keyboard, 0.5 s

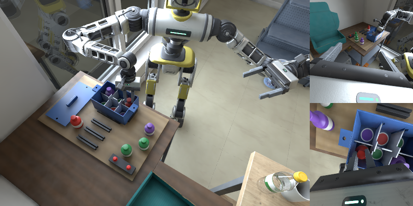R -86 742 482, -1 96 -30, -100 0 4, 22. L 400 517 419, -93 32 -20, -15 17 97, 110. Base. Camera 837, 4 85 53, 100 -5 0

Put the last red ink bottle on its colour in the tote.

R> r15 e1 z15
